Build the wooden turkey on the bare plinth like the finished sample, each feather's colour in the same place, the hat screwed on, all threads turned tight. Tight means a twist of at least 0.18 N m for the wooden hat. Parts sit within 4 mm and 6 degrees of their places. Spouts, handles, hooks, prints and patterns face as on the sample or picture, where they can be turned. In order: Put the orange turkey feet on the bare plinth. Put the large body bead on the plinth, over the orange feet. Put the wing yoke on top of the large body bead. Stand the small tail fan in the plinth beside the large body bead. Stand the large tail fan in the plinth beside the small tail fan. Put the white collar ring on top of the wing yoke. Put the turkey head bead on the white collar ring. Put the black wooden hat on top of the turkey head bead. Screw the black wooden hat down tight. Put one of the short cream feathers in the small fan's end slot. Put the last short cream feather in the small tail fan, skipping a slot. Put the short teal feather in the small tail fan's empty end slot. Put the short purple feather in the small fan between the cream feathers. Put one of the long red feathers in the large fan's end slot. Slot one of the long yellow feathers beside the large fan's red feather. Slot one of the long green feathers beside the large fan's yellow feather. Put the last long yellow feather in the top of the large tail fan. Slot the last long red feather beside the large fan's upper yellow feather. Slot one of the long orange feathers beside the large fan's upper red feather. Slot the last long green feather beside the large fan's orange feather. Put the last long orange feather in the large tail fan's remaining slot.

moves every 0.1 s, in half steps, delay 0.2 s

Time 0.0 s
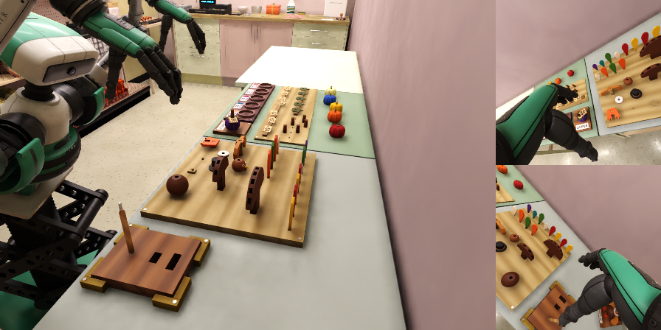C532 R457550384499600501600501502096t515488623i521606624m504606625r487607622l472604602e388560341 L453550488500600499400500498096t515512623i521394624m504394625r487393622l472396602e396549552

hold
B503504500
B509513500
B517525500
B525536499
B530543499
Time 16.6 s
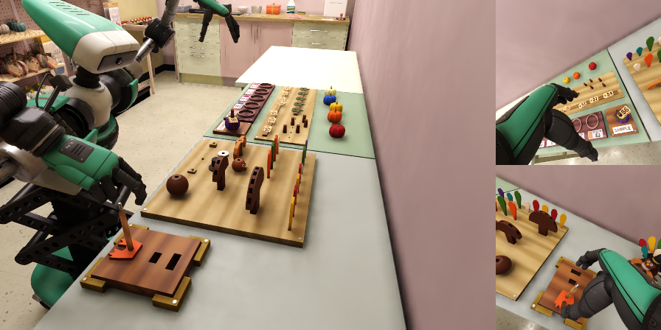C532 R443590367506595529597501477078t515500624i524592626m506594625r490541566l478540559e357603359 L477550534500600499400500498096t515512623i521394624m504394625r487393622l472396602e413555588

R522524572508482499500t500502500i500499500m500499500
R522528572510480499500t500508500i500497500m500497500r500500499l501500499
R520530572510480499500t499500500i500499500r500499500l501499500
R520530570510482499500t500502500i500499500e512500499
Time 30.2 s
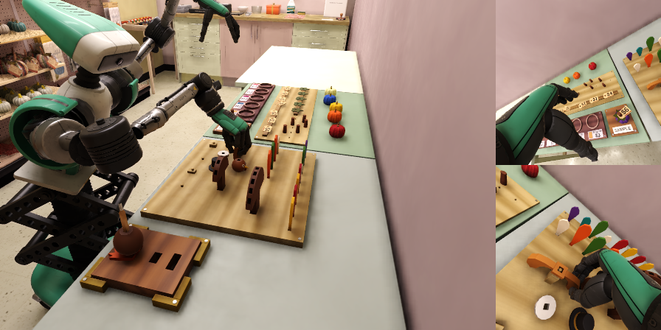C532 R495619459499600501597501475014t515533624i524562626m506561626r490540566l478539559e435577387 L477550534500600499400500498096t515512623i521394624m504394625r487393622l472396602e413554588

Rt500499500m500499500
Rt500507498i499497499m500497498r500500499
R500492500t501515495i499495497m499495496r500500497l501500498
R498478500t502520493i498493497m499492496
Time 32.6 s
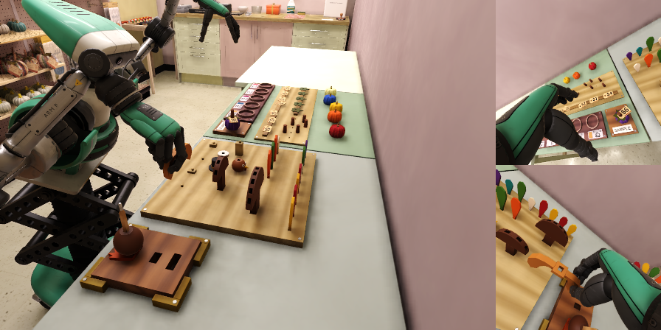C532 R461587383500600501597500475007t515535624i524557626m506557625r490542556l478542551e381590355 L477550534500600499400500498096t515512623i521394624m504394625r487393622l472396602e412554589

R454494400e464528501
R447506409e459530507
R442516425e453534510
R448528450
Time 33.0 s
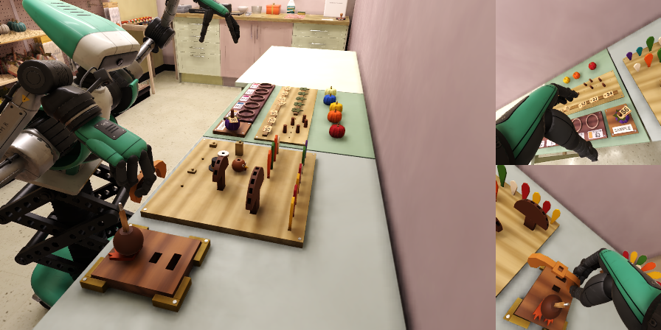C532 R452586361500600501597500475007t515535624i524557626m506557625r490542556l478542551e370596356 L477550534500600499400500498096t515512623i521394624m504394625r487393622l472396602e413555588

R464530473
R483528489500498502500
R496520498
R500510500
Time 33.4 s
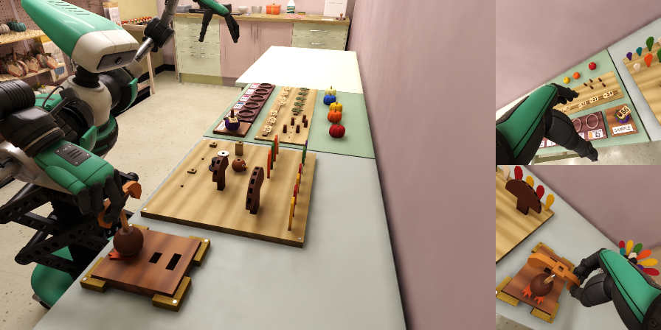C532 R442592351500600500597500475007t515535624i524557626m506557625r490542556l478542551e360603358 L477550534500600499400500498096t515512623i521394624m504394625r487393622l472396602e412554589

hold
hold
hold
hold
R500502500502498498500
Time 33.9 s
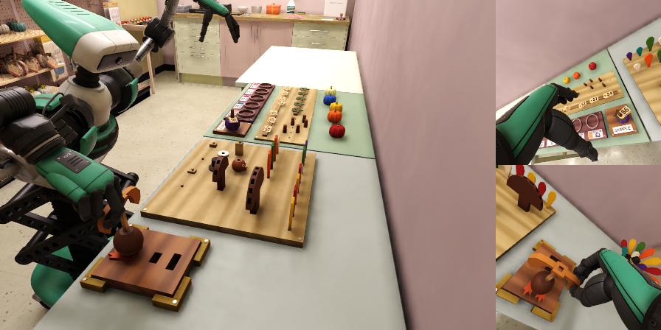C532 R442594351499600500597501476007t515535624i524557626m506557625r490542556l478542551e359604358 L477550534500600499400500498096t515512623i521394624m504394625r487393622l472396602e412554589

R500506498504496496500
R498510498
R498510498
R500510500
R500510500
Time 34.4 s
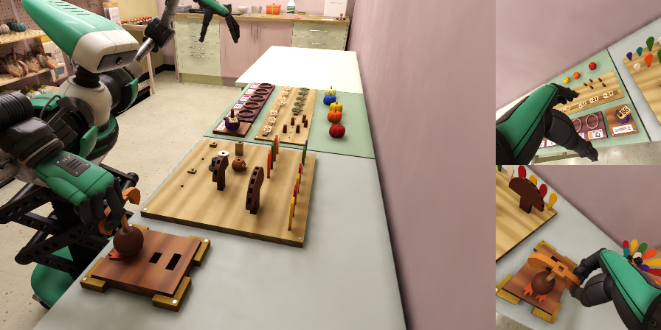C532 R442595351501600502597500477007t515535624i524557626m506557625r490542556l478542551e357605359 L477550534500600499400500498096t515512623i521394624m504394625r487393622l472396602e412554589

R500510500
R500510500500500498500
R500510500
R498510500
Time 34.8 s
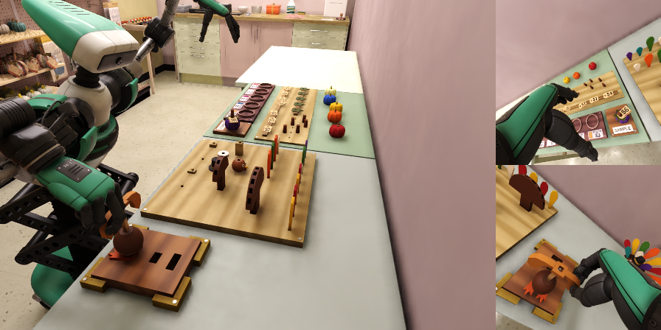C532 R442598351501600502597500477007t515535624i524557626m506557625r490542556l478542551e356606359 L477550534500600499400500498096t515512623i521394624m504394625r487393622l472396602e412554589

R500510502
R500508502
R500504500
hold
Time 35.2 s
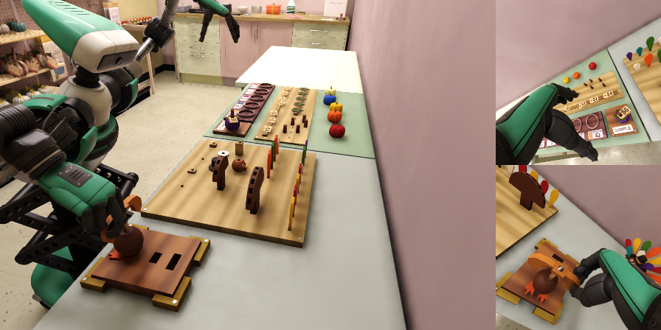C532 R442600351502600502597499478007t515535624i524557626m506557625r490542556l478542551e354607360 L477550534500600499400500498096t515512623i521394624m504394625r487393622l472396602e412554589

hold
R498500500
R498502500
R500516500
R500530500e491518507
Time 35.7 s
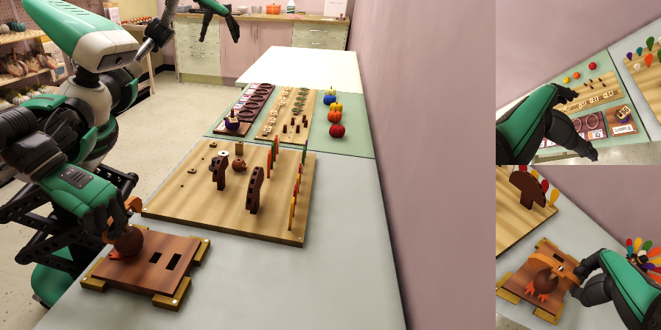C532 R442601351502600502597499477007t515535624i524557626m506557625r490542556l478542551e354607360 L477550534500600499400500498096t515512623i521394624m504394625r487393622l472396602e412554589

R500542500500498500500e483520511
R500546500e479516512
R500536500
R500522500t501512496i499493498m499494498r500501500
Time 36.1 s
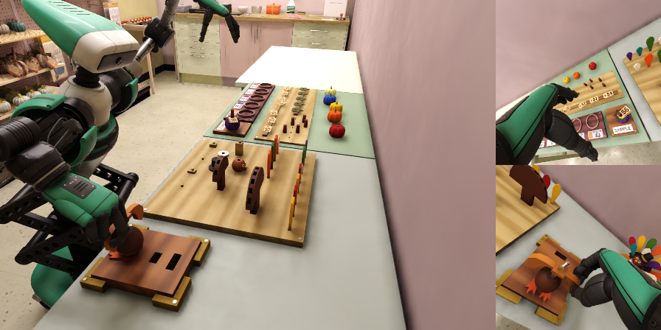C532 R442607351502600502598499478007t515535624i524557626m506557625r490542556l478542551e352610362 L477550534500600499400500498096t515512623i521394624m504394625r487393622l472396602e412554589

R500512500t500504499i500498499m500498499
R500504500t500499500i500501500m500501500r500499500
Rt500499500i500501500r500499500
Rt500499500i500502500m500502500
